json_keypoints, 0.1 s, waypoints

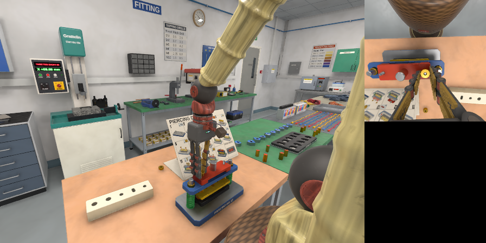R 368 30 162, 0 0 -100, -16 99 0, 26. Base. Camera -44 337 496, 83 -47 -29, -49 -87 1
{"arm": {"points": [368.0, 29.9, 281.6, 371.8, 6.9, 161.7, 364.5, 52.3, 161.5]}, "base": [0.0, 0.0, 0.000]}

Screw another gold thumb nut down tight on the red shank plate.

{"arm": {"points": [367.7, 29.3, 281.2, 360.4, 21.8, 161.3, 374.1, 36.4, 161.2]}, "base": [0.6, 0.3, 0.000]}
